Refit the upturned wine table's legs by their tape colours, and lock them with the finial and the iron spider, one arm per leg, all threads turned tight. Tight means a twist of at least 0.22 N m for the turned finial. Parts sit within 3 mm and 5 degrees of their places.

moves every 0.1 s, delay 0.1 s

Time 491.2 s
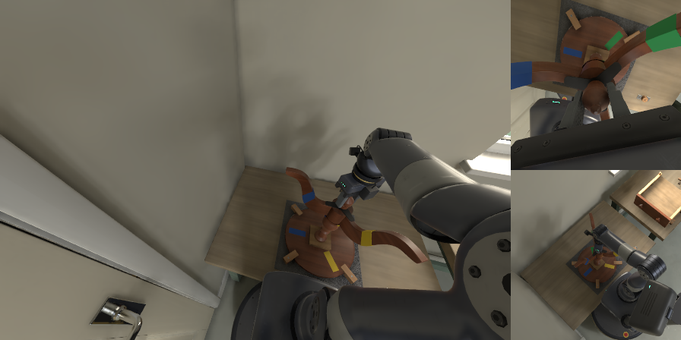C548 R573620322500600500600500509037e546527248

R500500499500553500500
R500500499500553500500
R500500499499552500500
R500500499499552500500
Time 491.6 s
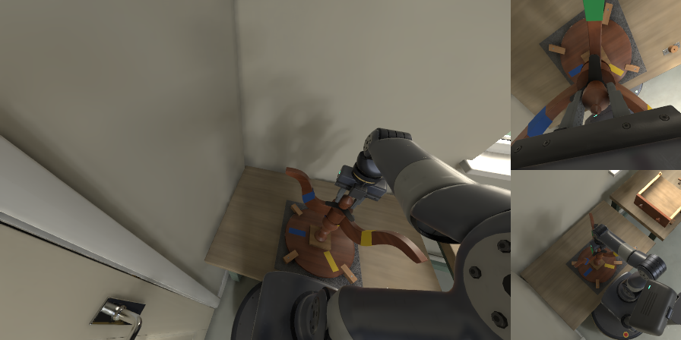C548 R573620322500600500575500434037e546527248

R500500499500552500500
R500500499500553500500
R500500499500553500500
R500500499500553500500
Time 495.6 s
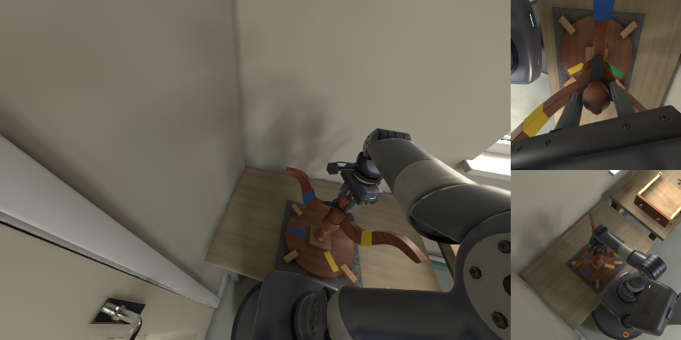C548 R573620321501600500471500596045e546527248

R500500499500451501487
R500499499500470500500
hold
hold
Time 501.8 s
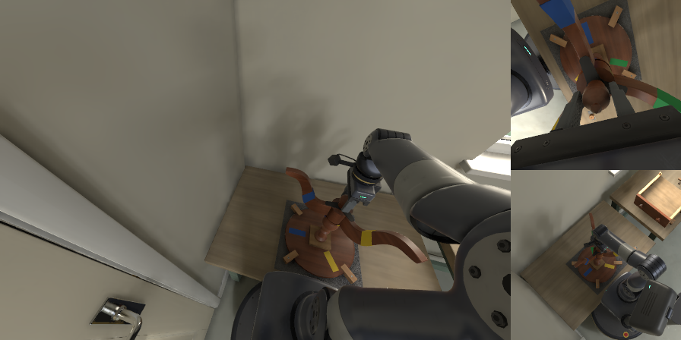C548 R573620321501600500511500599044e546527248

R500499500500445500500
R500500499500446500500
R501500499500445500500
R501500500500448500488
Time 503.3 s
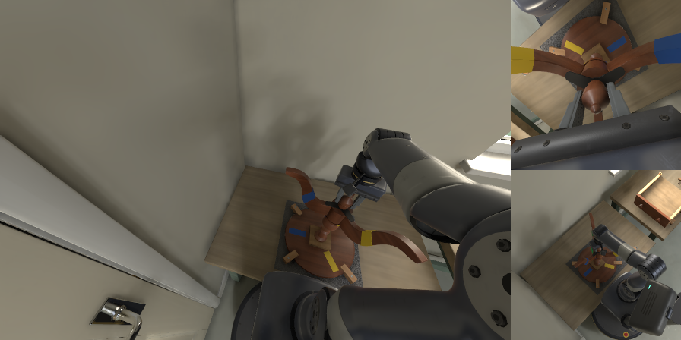C548 R573620321501600500418501557037e546527248

R500500499500555500500
R500500499500555500500
R500500499500556500500
R500500499500557500500
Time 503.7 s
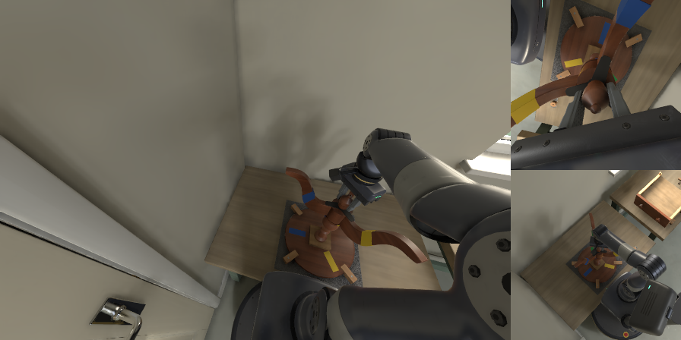C548 R573620321500600500485500599037e546527248

R500500499500556500500
R500500499500556500500
R500499499500555500500
R500499499500556500500
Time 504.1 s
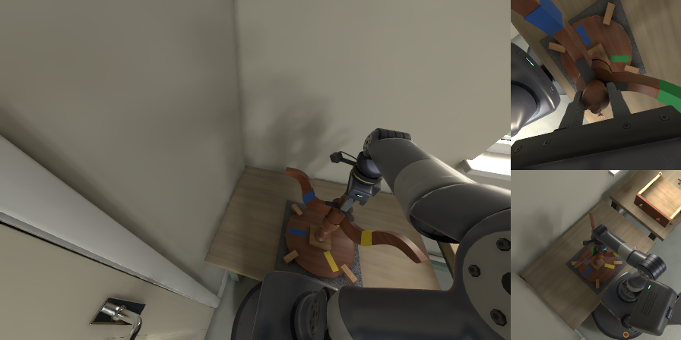C548 R573620321500600500563500577037e546527248

R500499499500556500500
R500499499500555500500
R500499499500555500500
R500499499500555499500
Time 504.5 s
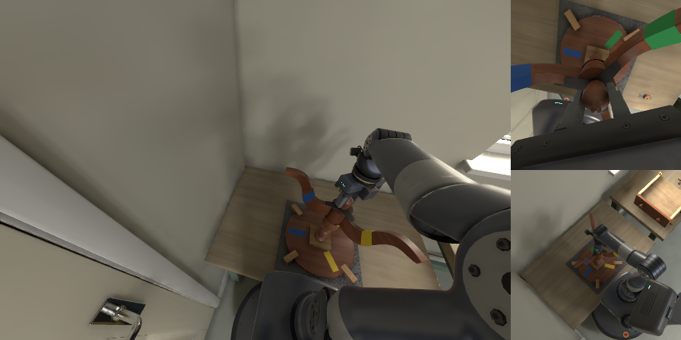C548 R573620321500600500600500505037e546527248

R500499499500556499500
R500499499500556500500
R500499499500556500500
R500499499500555500500
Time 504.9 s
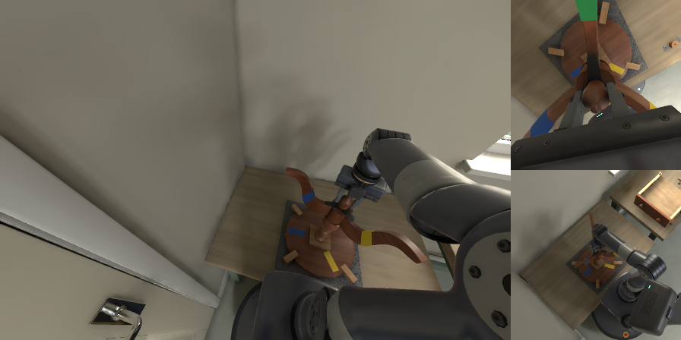C548 R573620321500600500578500437037e546527248

R500499499500556500500
R500499499500556500500
R500499499500555500500
R500499499500555500500
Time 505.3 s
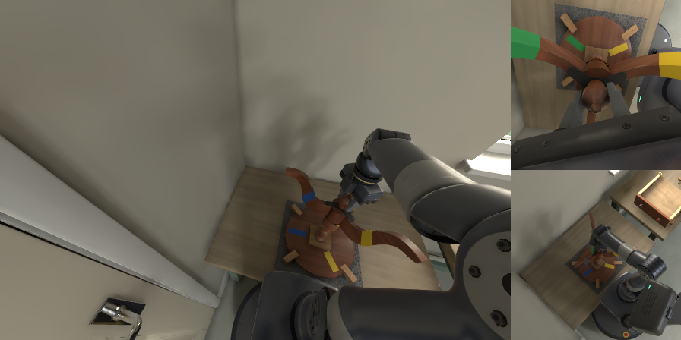C548 R573621321500600500496500400037e546527248

R500499499500557500500
R500499499500556500500
R500499499500555500500
R500499499500556500500
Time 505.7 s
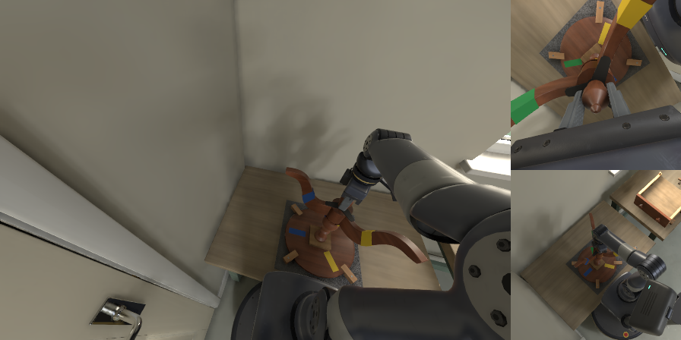C548 R573621321500600500423500436037e546527248

R500499499500556500500
R500499499500551500510
R500499499500532500507
R500499499499507500500
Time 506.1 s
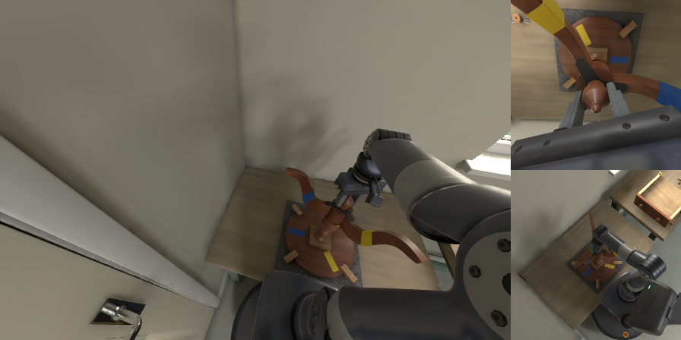C548 R573621321500600500400500507041e546527248

R501499500500479500500
R501500500500456500500
R500500499500447500500
R500500500500444500500
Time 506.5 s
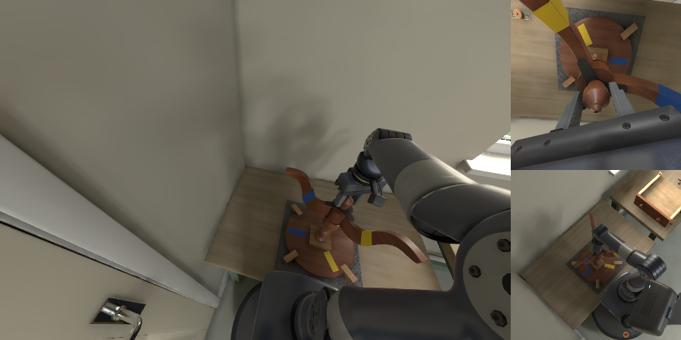C548 R573620321500600500405500468044e546527248

R501499500500445500500
R501499500500445500500
R500500500500444501500
R500500500500445501500
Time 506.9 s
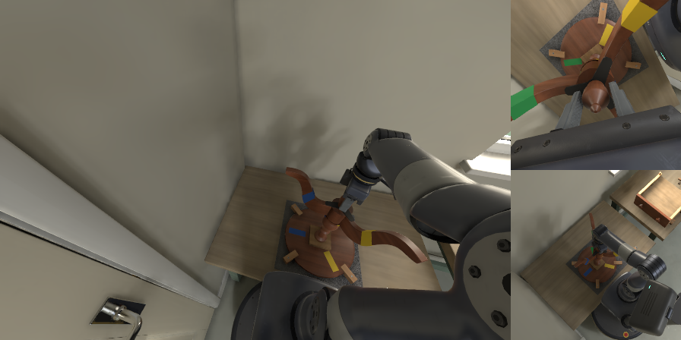C548 R573620321501600500460500408044e546527248

R500500500500445500500
R500500499500444500500
R500500499500445500500
R501499500500445500500
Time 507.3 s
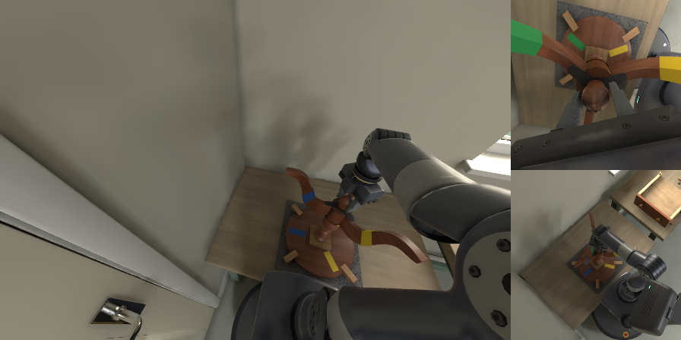C548 R573620321500600500542500409044e546527248

R501499500500445500500
R501500500500444500500
R500500499500445500500
R500500499500444500500
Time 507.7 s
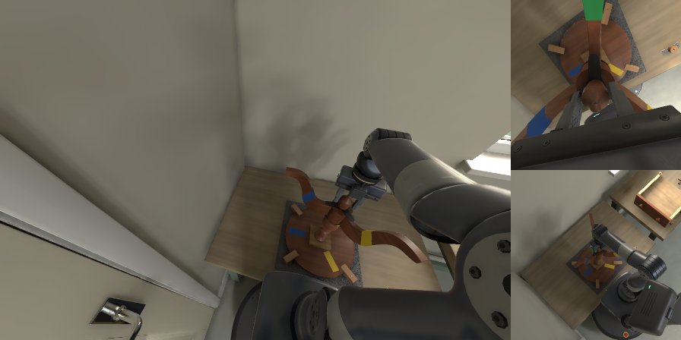C548 R573620321501600500595500470044e546527248

R500500500499444500500
R501500500499445500500
R501500500500445501500
R500500500500445501500
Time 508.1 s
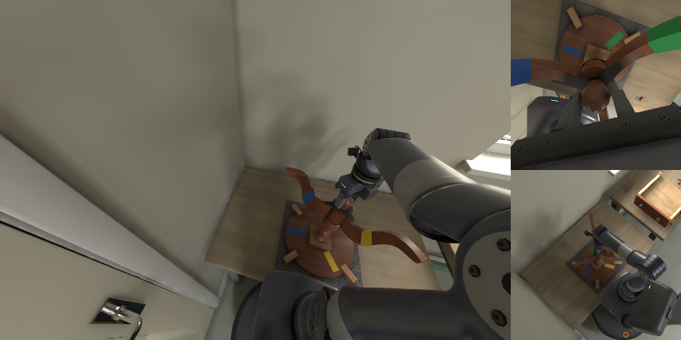C548 R573620321500600499586500551044e546527248

R500500500500445500500
R500499499500445500500
R500499499500444500500
R500500500500444500500
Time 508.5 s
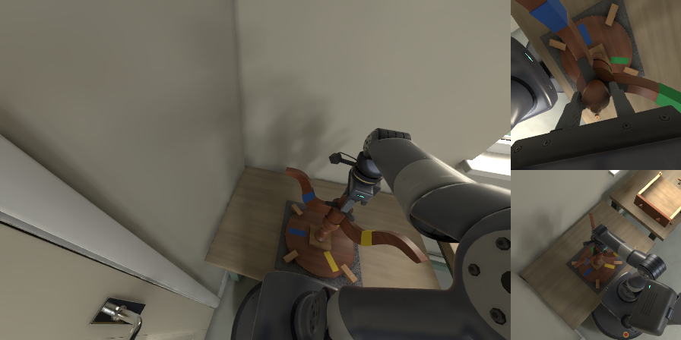C548 R573620321500600499520501598044e546527248

R501500500500445500500
R501500500500446501500
R500500500500446501500
R500500499500449500488
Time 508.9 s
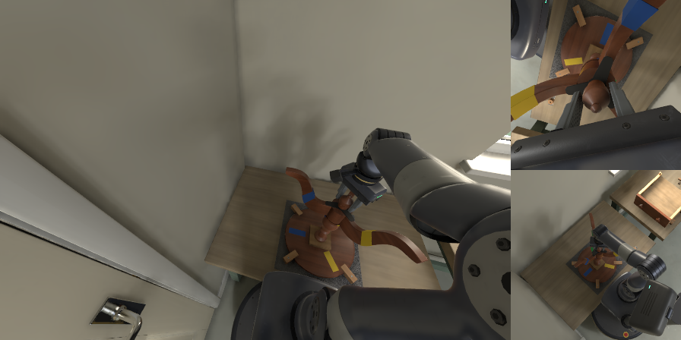C548 R573620321500600499441501581044e546527249

R500499499500469500500
R501499500500489500500
hold
hold
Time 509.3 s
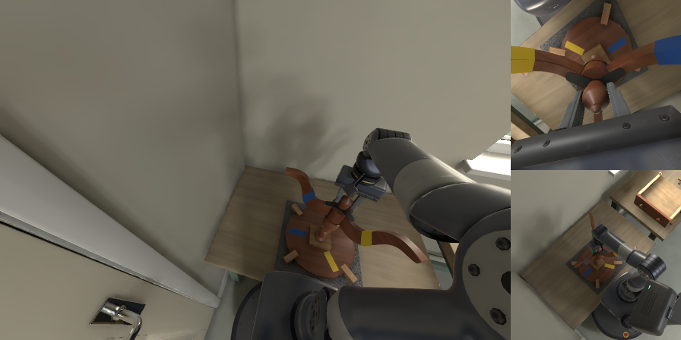C548 R573620321500600499415501553037e546527248

R501499500501523500492
R501499500501547500500
R501499500500554500500
R501499499500556500500
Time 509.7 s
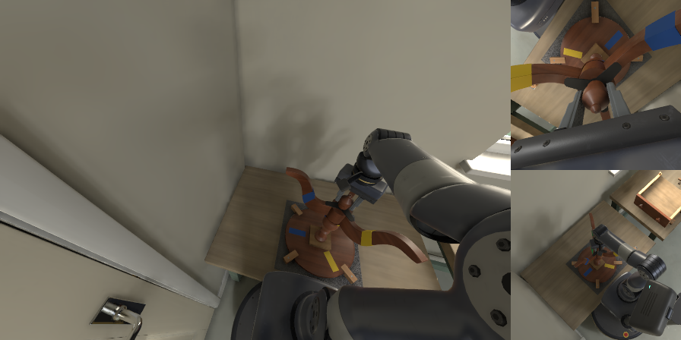C548 R573620321500600500446500584037e546527248

R501499499500556500500
R501499499500556500500
R501499499500556499500
R501499499500556499500
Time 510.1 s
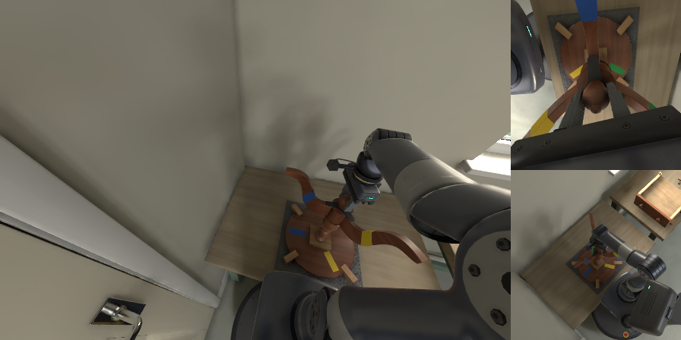C548 R573620321500600500526500597037e546527248

R501499499500557500500
R501499499500557500500
R501499499500556500500
R501499499500555500500
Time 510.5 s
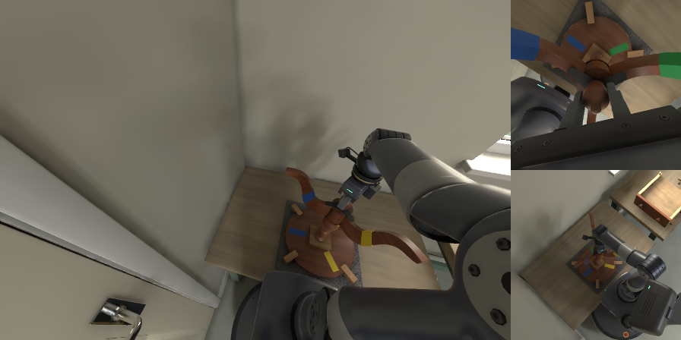C548 R573621322500600500589500545037e546527248

R501499498500556500500
R501499498500556500500
R500499498499556500500
R500499498499556500500
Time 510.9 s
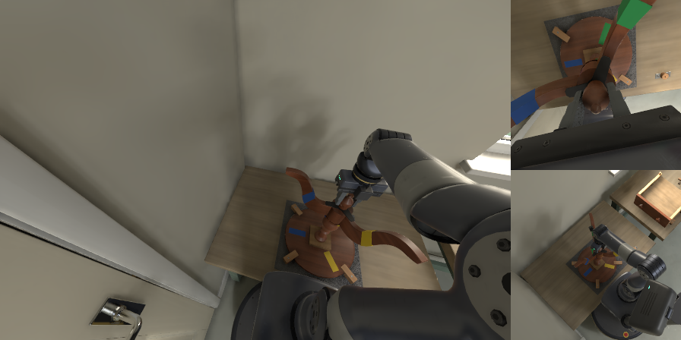C548 R573621321500600500593500465037e546527248

R500499498500556500500
R500499499500556500500
R500499499499556500500
R500499499499555500500
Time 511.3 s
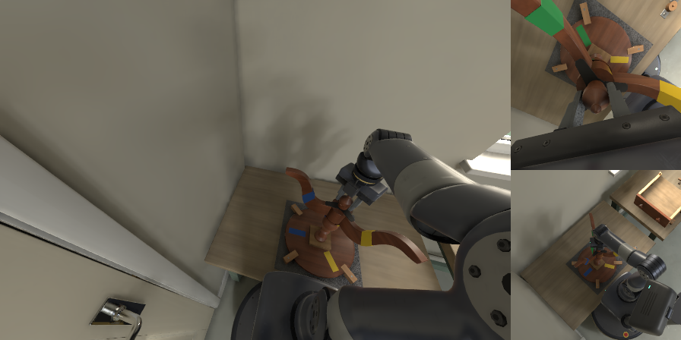C548 R573621321500600500536500407037e546527248

R500499499500555500500
R500499499500555500500
R500499499500555500500
R500499499500554500500
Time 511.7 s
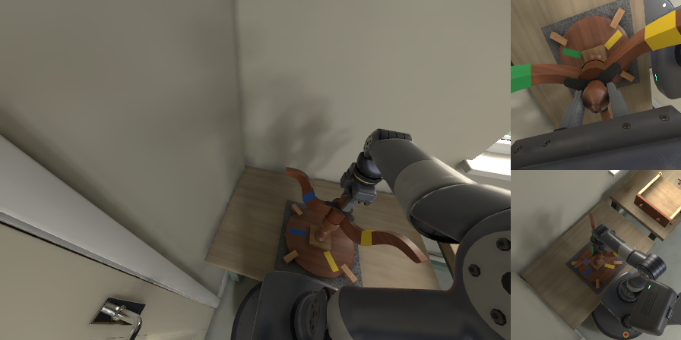C548 R573621321500600500463500407037e546527248

R500499499499556500500
R500499499499556500500
R500498499500555500500
R500498500500552500510
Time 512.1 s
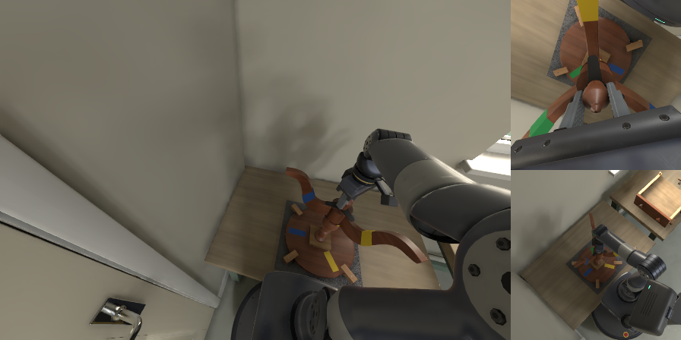C548 R573621321500600500404500473037e546527248

R500498500500532500507
R500499499500508500500
R500500499500478500500
R501500500500455500500
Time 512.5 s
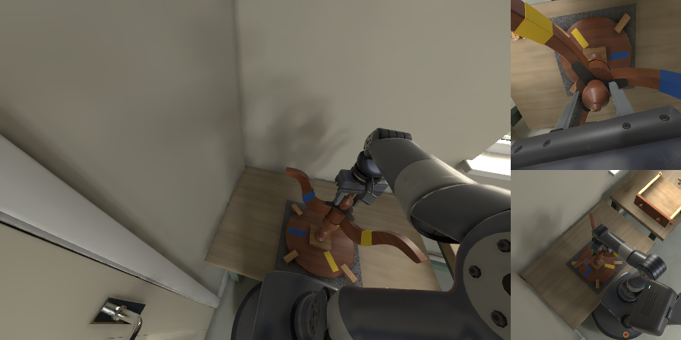C548 R573620321500600500400500506044e546527248

R501500500500446500500
R500500500500445500500
R500500499500445500500
R501500499500445500500
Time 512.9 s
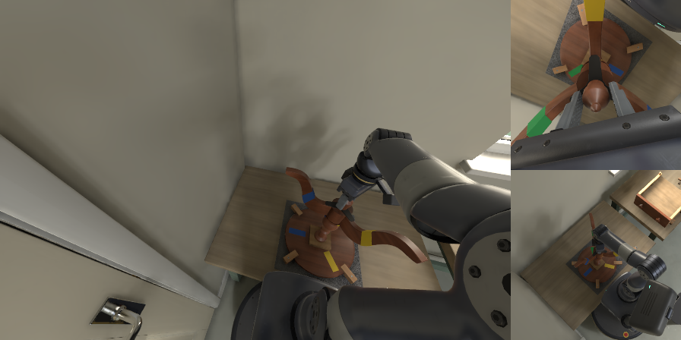C548 R573620321500600500426500433044e546527248

R501500500500444500500
R500500500500444500500
R500500500500444500500
R500500500500446500500
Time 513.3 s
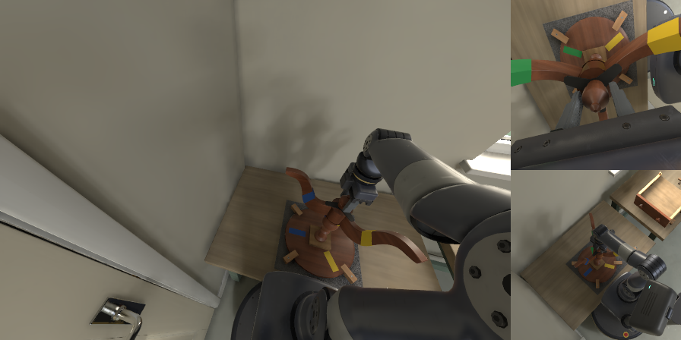C548 R573620321501600500502500400044e546527248

R500500500499446501500
R501499499499445501500
R501499499500445500500
R500500500501445500500
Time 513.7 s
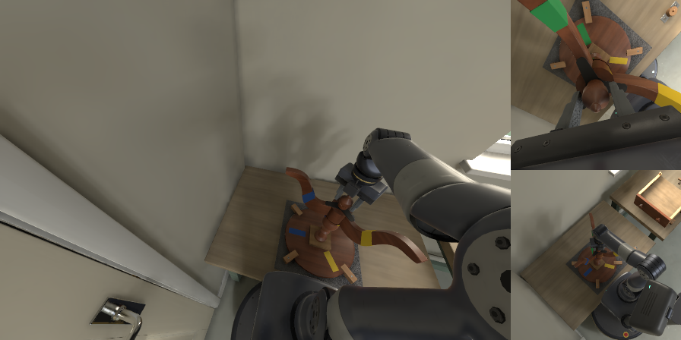C548 R573620321500600499575500433044e546527248

R500500500500445500500
R501500500500446500500
R500500500500445500500
R500500499500445500500
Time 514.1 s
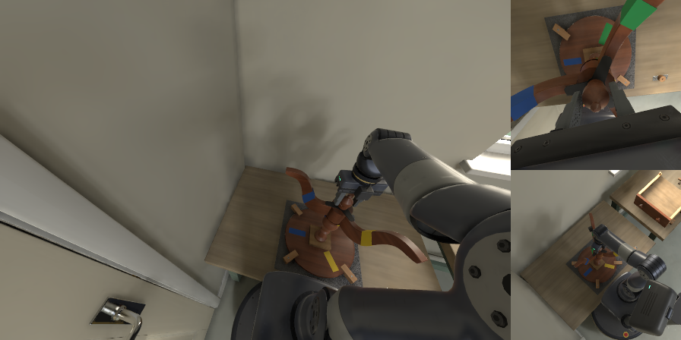C548 R573620321500600500599500510044e546527248

R500499499500444500500
R501499500500444500500
R501500500500445500500
R500500500499445500500
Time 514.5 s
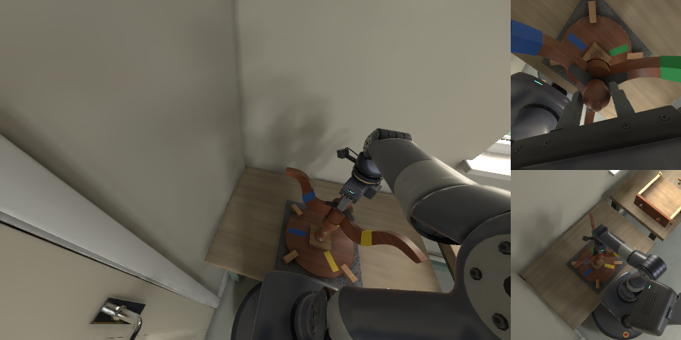C548 R573620321500600500559500581044e546527248

R500500500500444500500
R500500500500445500500
R501500499500445500500
R501500500500445501500
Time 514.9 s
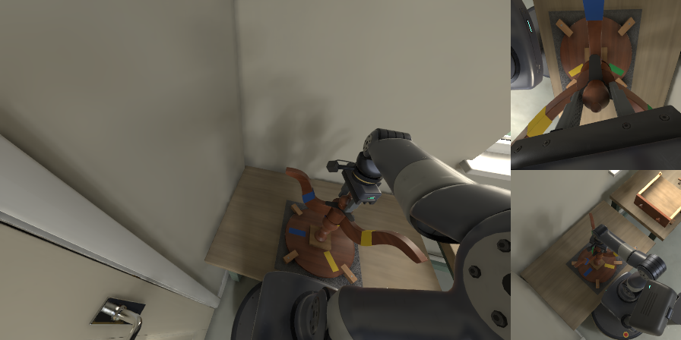C548 R573620321501600500479500598044e546527248

R500500500500445501500
R500499500500449500488
R500499499500468500500
hold
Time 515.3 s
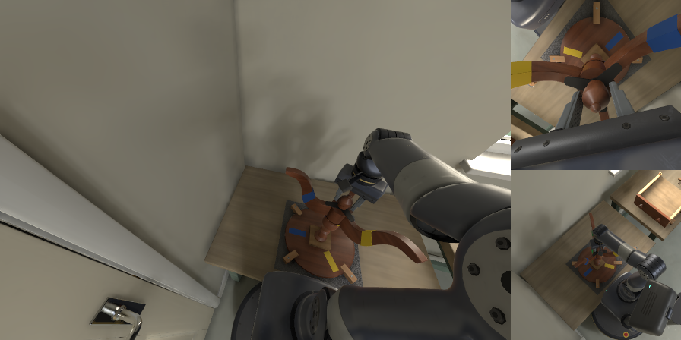C548 R573620321500600500417500556038e546527248

hold
hold
R500500499500500500493
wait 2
R500500499500524500504
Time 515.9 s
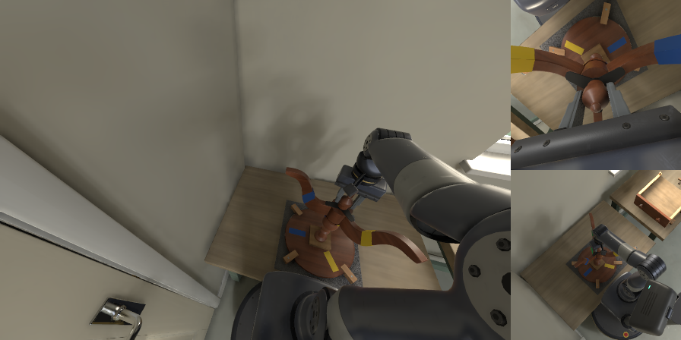C548 R573620321500600500415500553037e546527248

R500500499500547500500
R501500499500555500500
R501500499500556500500
R501500499500555500500
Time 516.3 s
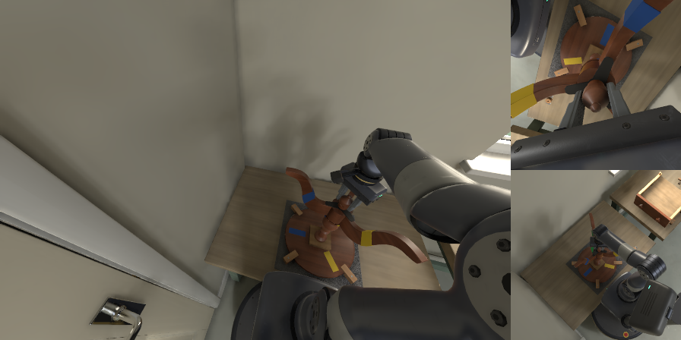C548 R573620321500600500474500597037e546527248

R501500499500556500500
R501500499500555500500
R501500499500556500500
R501500499500557500500
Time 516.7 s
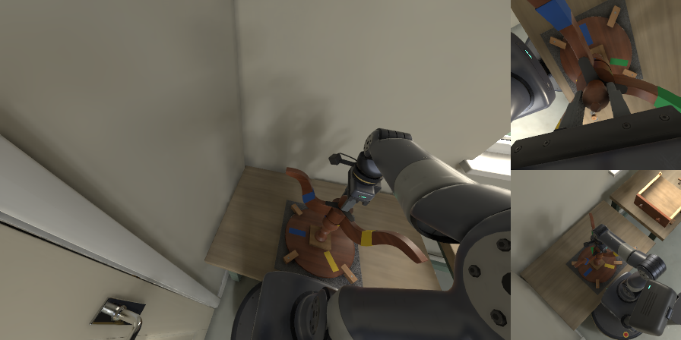C548 R573620321500600500554500584037e546527248

R500500499499557499500
R500500499499556500500
R500500499500556500500
R500500499500556500500
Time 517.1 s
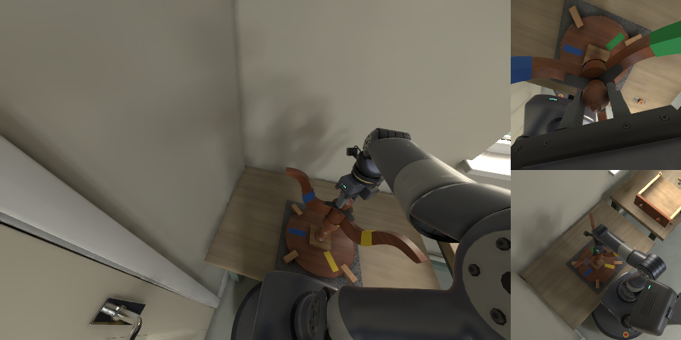C548 R573620321500600500599500515037e546527248

R500499499500556500500
R500499499500556500500
R500499499500555500500
R500499499500555500500
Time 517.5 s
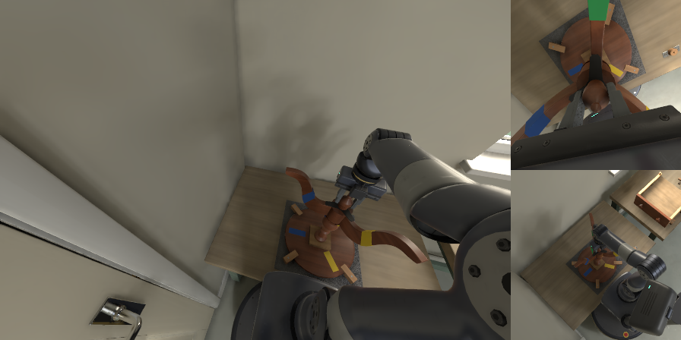C548 R573620321500600500577500436037e546527248

R500499499500554500500
R500499499500555500500
R500499499500555500500
R500499499500556500500
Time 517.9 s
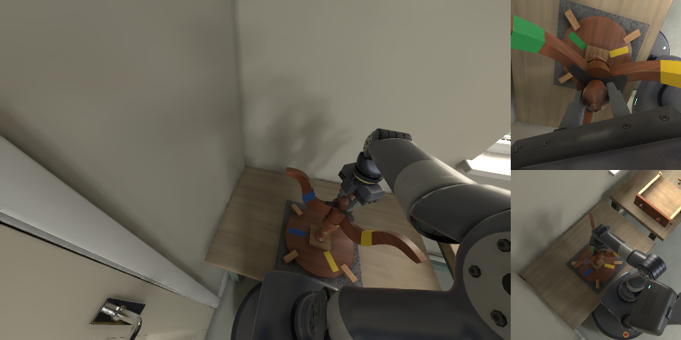C548 R573620321500600500505500400037e546527248

R500499499500556500500
R500499499500556500500
R500499499499555500500
R500499499499554500500
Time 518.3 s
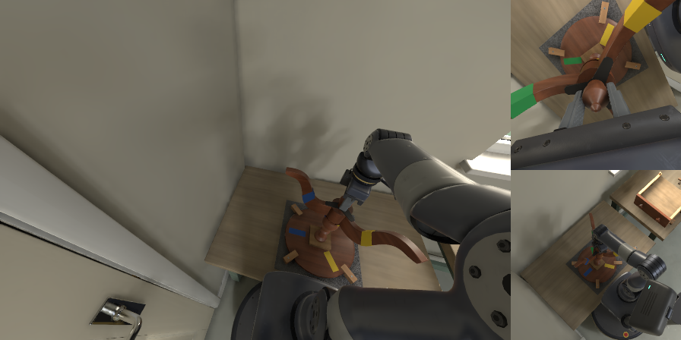C548 R573621321500600500429500430037e546527248

R500499499500555500500
R500499499500555500500
R500499499500552500510
R500499499500533500507
